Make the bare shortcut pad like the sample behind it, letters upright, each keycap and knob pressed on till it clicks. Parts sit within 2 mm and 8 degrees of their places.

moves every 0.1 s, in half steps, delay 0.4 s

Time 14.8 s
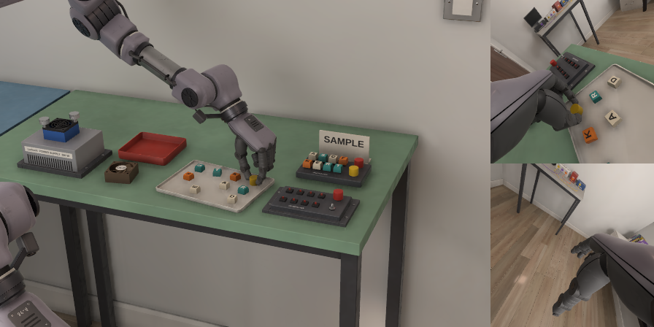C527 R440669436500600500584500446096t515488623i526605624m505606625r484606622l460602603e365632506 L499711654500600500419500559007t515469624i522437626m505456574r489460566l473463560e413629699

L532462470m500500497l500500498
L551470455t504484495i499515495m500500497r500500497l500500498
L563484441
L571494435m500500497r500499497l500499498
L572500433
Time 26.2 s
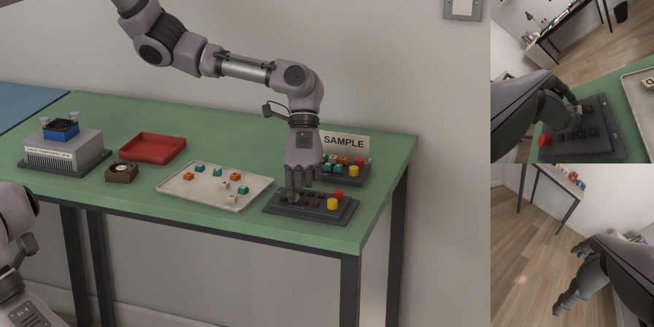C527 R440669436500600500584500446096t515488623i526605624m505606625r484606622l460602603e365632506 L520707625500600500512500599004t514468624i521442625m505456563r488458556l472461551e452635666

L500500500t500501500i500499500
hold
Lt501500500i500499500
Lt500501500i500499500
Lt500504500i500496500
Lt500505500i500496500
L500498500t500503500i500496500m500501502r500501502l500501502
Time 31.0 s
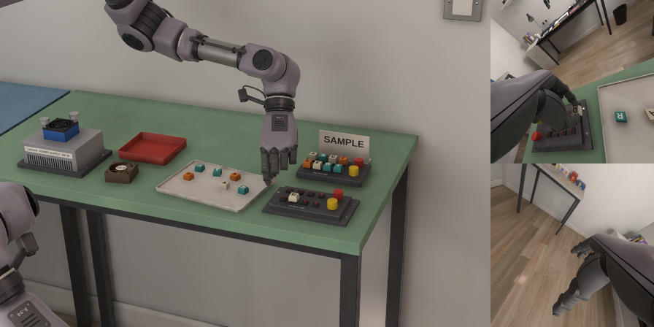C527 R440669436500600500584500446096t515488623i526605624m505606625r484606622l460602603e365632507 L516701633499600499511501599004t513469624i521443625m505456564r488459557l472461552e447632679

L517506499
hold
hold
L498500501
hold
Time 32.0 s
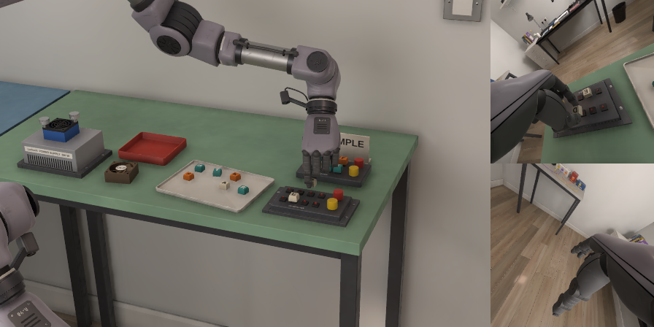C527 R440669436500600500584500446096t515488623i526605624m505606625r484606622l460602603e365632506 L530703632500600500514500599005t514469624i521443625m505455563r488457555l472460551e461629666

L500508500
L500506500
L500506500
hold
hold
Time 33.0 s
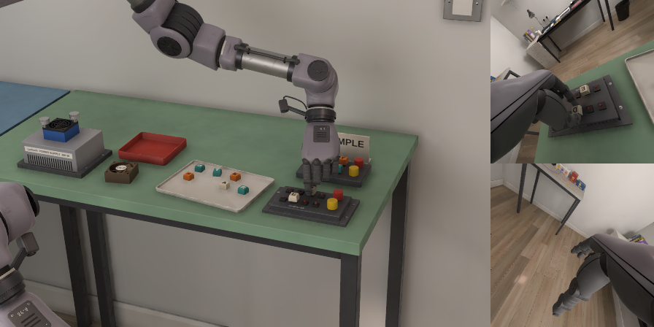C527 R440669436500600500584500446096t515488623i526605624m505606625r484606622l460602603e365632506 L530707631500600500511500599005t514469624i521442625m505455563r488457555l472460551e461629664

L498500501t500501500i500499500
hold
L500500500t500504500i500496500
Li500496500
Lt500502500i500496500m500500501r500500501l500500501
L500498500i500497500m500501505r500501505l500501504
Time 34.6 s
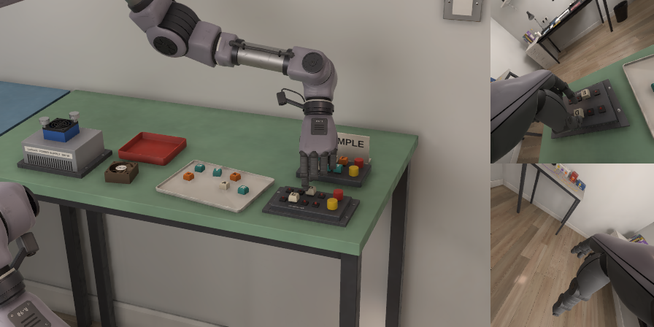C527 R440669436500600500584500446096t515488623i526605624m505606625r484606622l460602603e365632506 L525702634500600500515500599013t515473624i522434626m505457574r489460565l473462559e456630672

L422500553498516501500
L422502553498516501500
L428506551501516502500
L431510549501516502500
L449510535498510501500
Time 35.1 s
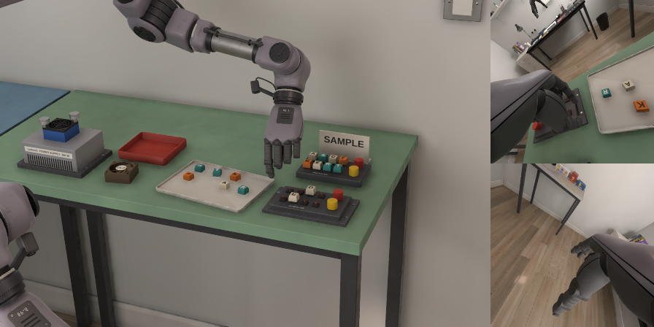C527 R440669436500600500584500446096t515488623i526605624m505606625r484606622l460602603e365632506 L507701647501600500528499596014t515474624i522433626m505457574r489460566l473462559e443626694

L467510526498506501500
L484506512
L497502502500502500500
L500500500
hold
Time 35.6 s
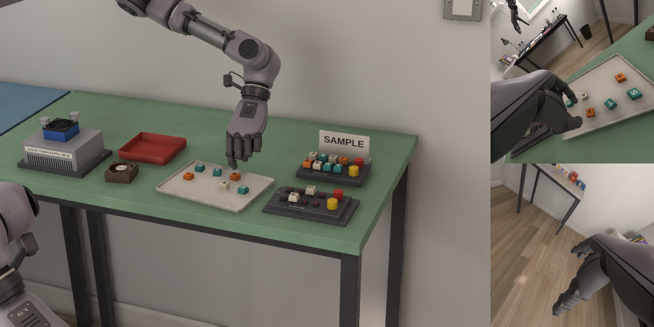C527 R440669436500600500584500446096t515488623i526605624m505606625r484606622l460602603e365632506 L490703659500600500539500592014t515474624i522433626m505457574r489460566l473462559e436617707

L500502500
L502516499
L500530497501498502500t500499500i500502500
L499534498t500496500i499505500
L500530500
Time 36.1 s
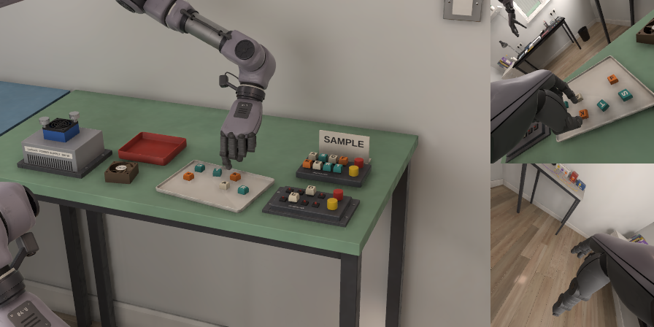C527 R440669436500600500584500446096t515488623i526605624m505606625r484606622l460602603e365632506 L489704660500600500540500591014t515474624i522433626m505457574r489460566l473462559e436617707

L501522502t500496500i499505500
L500512500t500496500i499505500
L500506500i499505500
Lt501500500i500502499
Lt501494498i499508497m500500499r500499499l500500499
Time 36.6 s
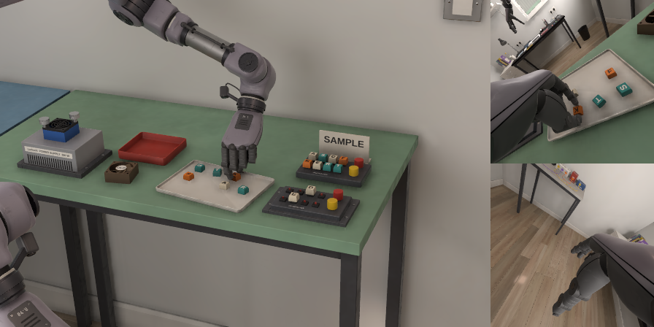C527 R440669436500600500584500446096t515488623i526605624m505606625r484606622l460602603e365632506 L489712660499600500540500592008t515470624i522438626m505457574r489460566l473462559e435624701

Lt502487496i499513494m500500497r500500497l500500497
L500490500t502483495i499516494
L502478499m500500497r500500497
L505464496m500500497r500500497l500500498
L510456487500496500500t503484495i499515494m500500497r500500497l500500498
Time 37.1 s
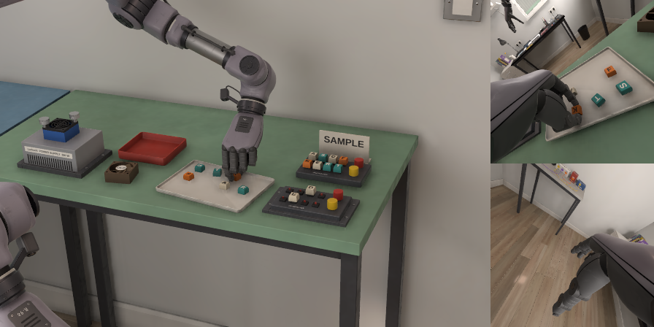C527 R440669436500600500584500446096t515488623i526605624m505606625r484606622l460602603e365632506 L489712660499600500540500592005t514469624i521442625m505457572r489460564l473462557e435624700

L525460467500492500500m500500497r500500497l500500498
L539468449497488500500t504484495m500500497r500499497l500499498
L549482436497486500500
L554494432500484500500m500500497r500499498l500499498
L554500430500482500500
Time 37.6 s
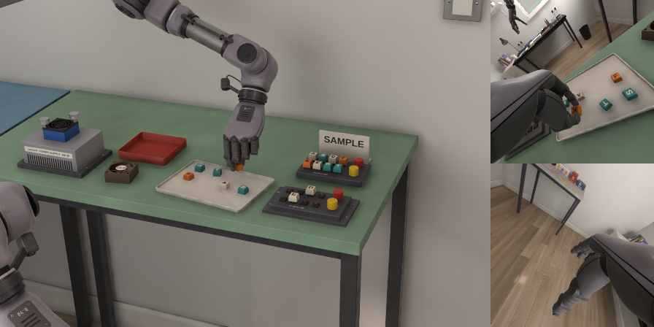C527 R440669436500600500584500446096t515488623i526605624m505606625r484606622l460602603e365632506 L493702655500600501536500593004t513468624i521442625m505457568r489460559l473462554e437620704

L556500428500482500500
L555504434502484499500m500499498r500499499l500499498
L549506439502486499500
L537508453500490500500
L523506472500492500500
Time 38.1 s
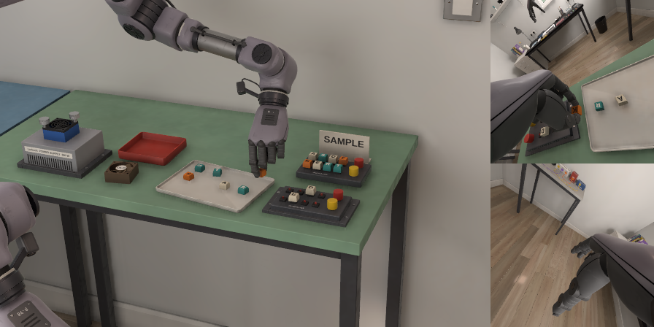C527 R440669436500600500584500446096t515488623i526605624m505606625r484606622l460602603e365632506 L506701638499600500522500597004t513468624i521442625m505457565r488459557l473461552e443630688

L510504487
hold
L500500500
hold
L500502500
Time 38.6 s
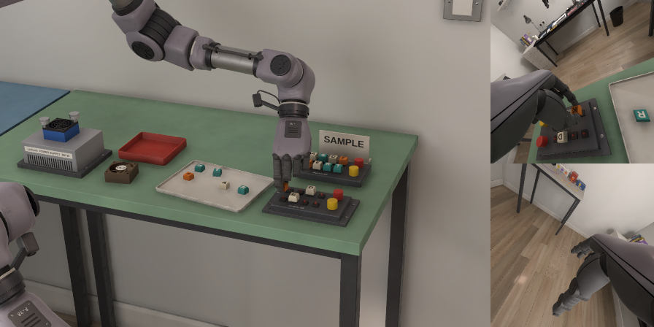C527 R440669436500600500584500446096t515488623i526605624m505606625r484606622l460602603e365632506 L515703627499600500514500599004t513468624i521442625m505456563r488458556l472460551e447634674

L499508498499496498500
L498514497499494498500
L497516500500496500500
L500514500
L502510499t505484495m500499500r500499499
L500508500
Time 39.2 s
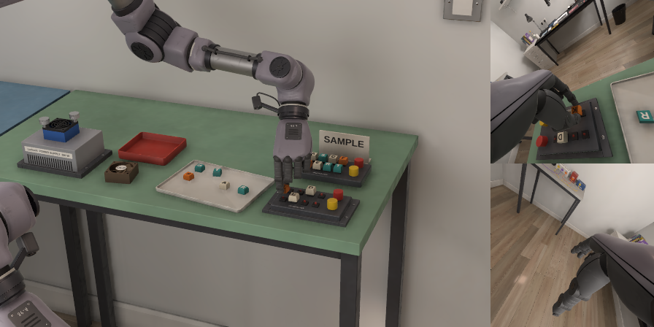C527 R440669436500600500584500446096t515488623i526605624m505606625r484606622l460602603e365632506 L515704627500600500511500599004t513468624i521442625m505456563r488458556l472460551e446635674

L500506500
L500506500
hold
hold
L498500501t503488496i499512495
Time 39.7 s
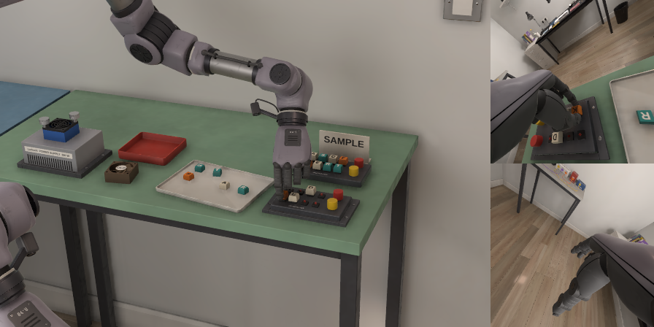C527 R440669436500600500584500446096t515488623i526605624m505606625r484606622l460602603e365632506 L515707627500600500511500599005t514468624i521442625m505455563r488457555l472460551e447635672

Lt501496499i500504499
Lt500501500i500499500
L500500500
Lt500501500i500499500
hold
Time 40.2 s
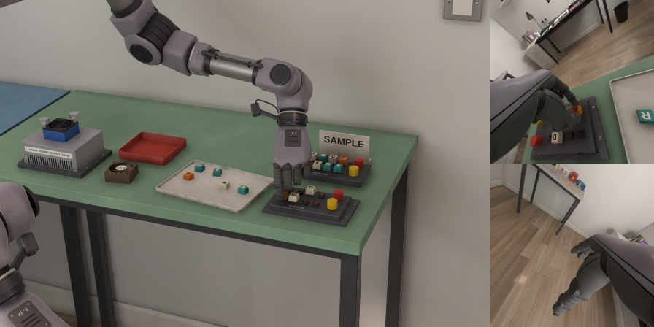C527 R440669436500600500584500446096t515488623i526605624m505606625r484606622l460602603e365632506 L515707627500600500511500599006t515469624i521442625m505455563r488457555l472460551e446636672

Lt500503500i500497500
Lt500504500i500496500
L500498500m500500501r500500501
L500496500t500501500i500497500m500501505r500502505l500501504
L500490500t501499500i500498500m500500506r500501505l500501505
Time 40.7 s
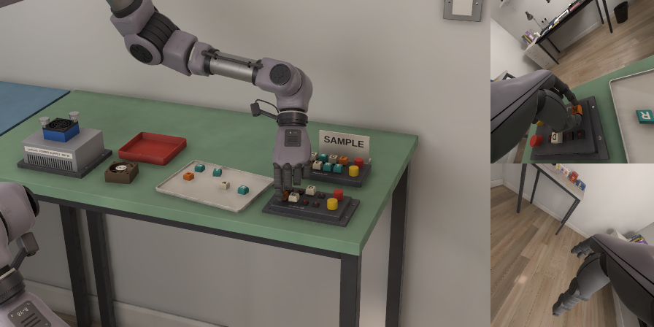C527 R440669436500600500584500446096t515488623i526605624m505606625r484606622l460602603e365632506 L515707627500600500511500599009t514471624i522439626m505455563r488457555l472460551e446636672

L500484500m500500506r500501505l500501505
L498484501i500499500m500500505r500501505l500501504
L494486505500502500500m500501504r500501505l500501504
L481486515500506500500m500501504r500501504
L465486527500510500500t500501500i500499500
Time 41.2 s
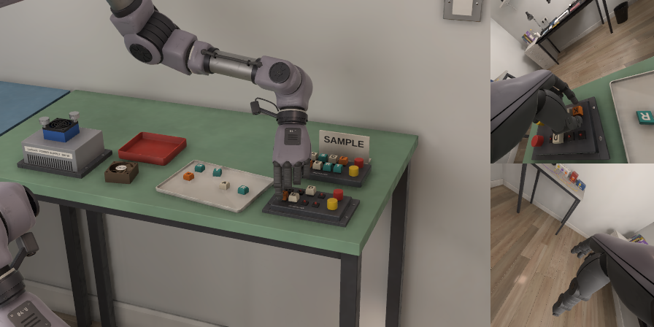C527 R440669436500600500584500446096t515488623i526605624m505606625r484606622l460602603e365632506 L514705627500600500511500599013t515473624i522434626m505455570r488458561l473461556e446635673

L449492542500516500500
L439498548500520500500
L437504549500522500500
L440510547498520501500
L456512537498514501500
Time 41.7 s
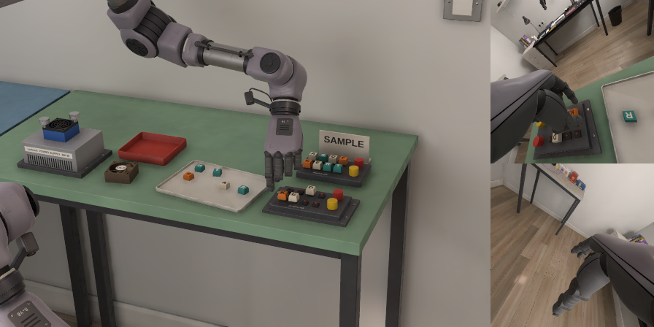C527 R440669436500600500584500446096t515488623i526605624m505606625r484606622l460602603e365632506 L506702634500600500520500598014t515474624i522433626m505456574r489460566l473462559e442633683

L473510524501508502500
L487506510501504502500
hold
hold
L500500500
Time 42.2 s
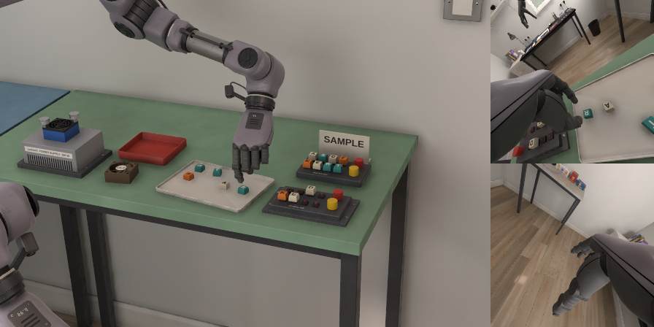C527 R440669436500600500584500446096t515488623i526605624m505606625r484606622l460602603e365632506 L494704643500600500533500594014t515474624i522433626m505456574r489460566l473462559e436628695

L500502500
L500516500
L502530499t500499500i500502500
L500534497t500496500i500505500
L500530500
L498522501t500496500i500505500
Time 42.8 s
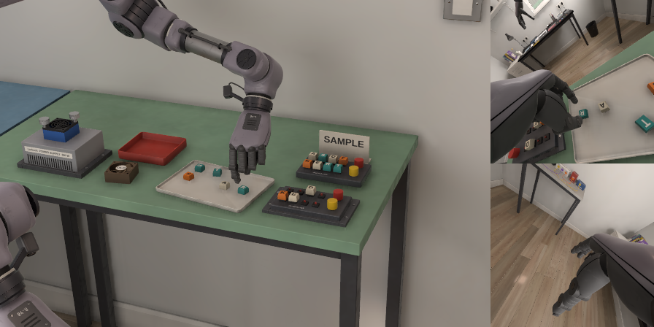C527 R440669436500600500584500446096t515488623i526605624m505606625r484606622l460602603e365632506 L494705644500600500533500594014t515474624i522433626m505456574r489460566l473462559e435629695

L500514500t500497500i500505500
L502506499t500497500i500505500
Lt500498500i500503499
Lt501492498i499508497m500500498r500500498l500500499
L498500501t502485495i499514494m500500497r500500497l500500497
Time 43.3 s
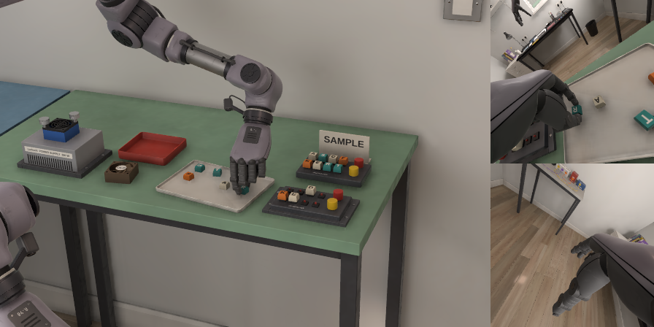C527 R440669436500600500584500446096t515488623i526605624m505606625r484606622l460602603e365632506 L494712644500600500533500594007t515469624i522439626m505456574r489460566l473462559e435632689

L498492501t502483494i499516493m500500497
L500480500i499517493m500500497r500500497
L508464494t503484495m500500497r500500497l500500498
L519456488500498500500t504484495m500500497l500500498
L542458472500492500500m500500497r500500497l500500498
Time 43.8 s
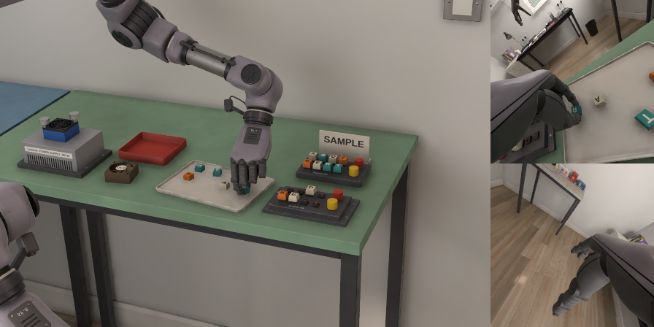C527 R440669436500600500584500446096t515488623i526605624m505606625r484606622l460602603e365632506 L494712644500600500533500594004t514468624i521441625m505456572r489460563l473462557e435632690

L565468459500488500500i499516494m500500497l500499498
L581482447500486500500
L587494442500484500500m500500497r500499498l500499498
L588502441500484500500
L582506446500486500500
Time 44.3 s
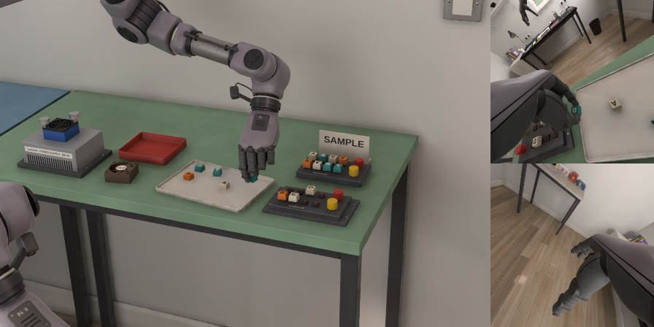C527 R440669436500600500584500446096t515488623i526605624m505606625r484606622l460602603e365632506 L502702638500600500528500596004t513468624i521442625m505456567r489460559l473462554e440631688

L562508459499488498500t505483495m500499498r500499499l500499499
L539506475500492497500
L517504489
hold
hold
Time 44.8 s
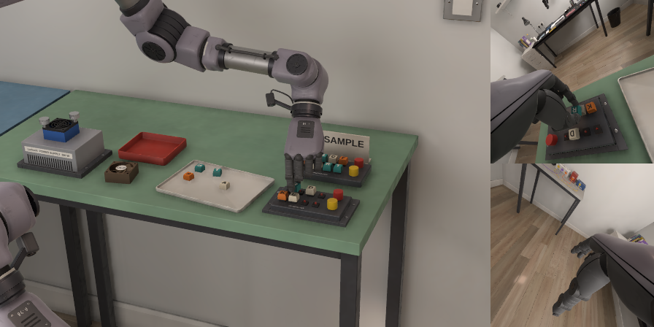C527 R440669436500600500584500446096t515488623i526605624m505606625r484606622l460602603e365632507 L524702624499600499515501599004t513468624i521442625m505456564r488458557l472461552e455633666

hold
L498508501500496500500
L497516500500492500500
L497518500500494500500
L499514498
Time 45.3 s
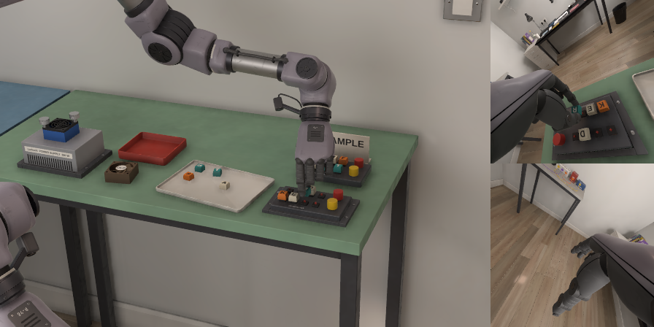C527 R440669436500600500584500446096t515488623i526605624m505606625r484606622l460602603e365632506 L526702622500600500514500599004t514468624i521442626m505455563r488458557l472460551e457633663

L502508499
L500508500
L500506500
L500506500
hold
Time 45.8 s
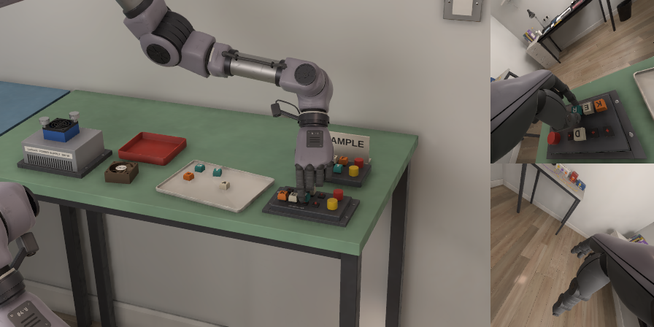C527 R440669436500600500584500446096t515488623i526605624m505606625r484606622l460602603e365632506 L526706622500600500510500599004t514468624i521442626m505455563r488458557l472460551e456633662

hold
Lt503488496i499513495r500499499
L500500500t501496499i500504499r500499500
Lt500501500i500499500r500501500
L498500501r500501501
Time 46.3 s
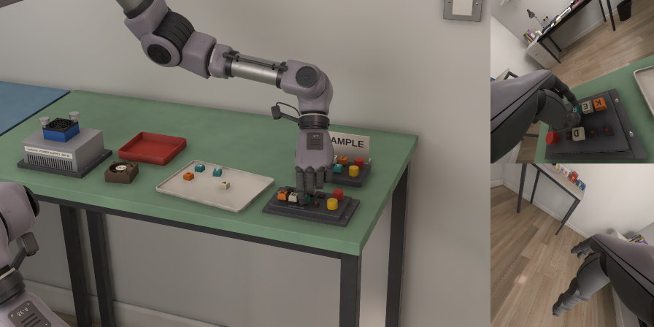C527 R440669436500600500584500446096t515488623i526605624m505606625r484606622l460602603e365632506 L526707622500600500510500599004t514468624i521442626m505455563r488458556l472460551e457633661

Li500499500
Lt500501500
Lt500503500i500497500
Lt501506500i501494500m500501503r500501502l500501502
Lt501504500m500501506r500501505l500501504
L500496500t500501500i500497500m500500507r500501505l500501504
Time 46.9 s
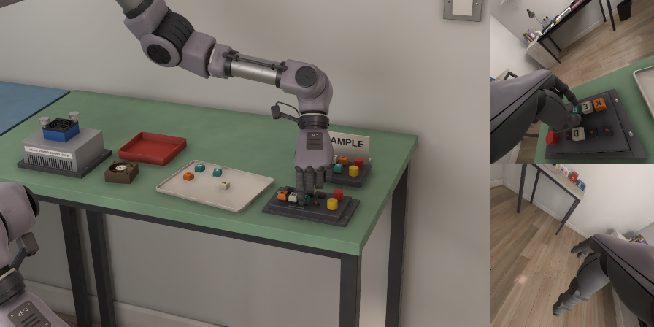C527 R440669436500600500584500446096t515488623i526605624m505606625r484606622l460602603e365632506 L525707622500600500510500599007t514470624i522439626m505455563r488458557l472460551e456633662

L500490500t500499500m500500506r500501506l500501505
L500484500m500500505l500501504
L498484501500498500500m500501504r500500503l500501503
L494484505500494500500
L479486519500484500500r500500501l500500501
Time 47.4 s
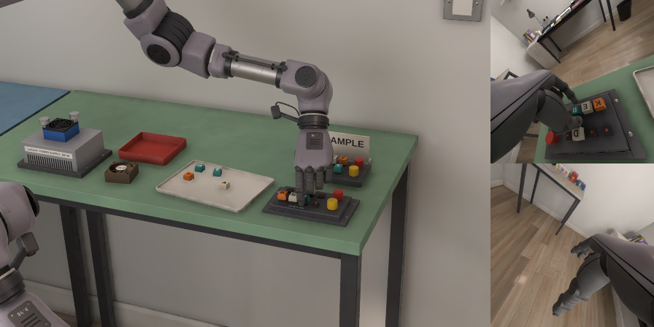C527 R440669436500600500584500446096t515488623i526605624m505606625r484606622l460602603e365632506 L525706622500600500510500599014t515474624i522434626m505456569r489459562l473461555e456633662

L462486535500472500500t500501500i500499500
L441492554500458500500
L427498565500448500500
L422502566498446501500
L422500566497446500500
